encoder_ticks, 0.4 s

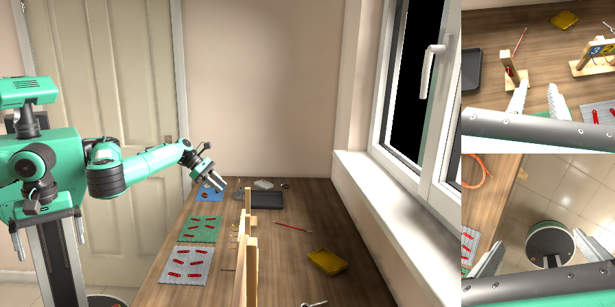R joints 105 11 -87 79 -76 98 -111, 606 26 258, 0 0 -100, 0 -100 0, 110. L joints 96 -13 90 139 -46 -82 -97, 377 600 189, 54 52 -66, 61 -79 -12, 32. Torso joints 587. Base. Camera 1372 62 679, -82 48 -30, 51 86 -2
3245,2177,1054,2948,1179,3165,786,110,3139,1903,3069,3632,1527,1112,945,32,587,0,0,2048

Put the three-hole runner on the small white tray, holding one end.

3247,2177,1053,2947,1180,3165,785,110,3059,1962,3229,3652,1883,1124,932,32,586,0,0,2048
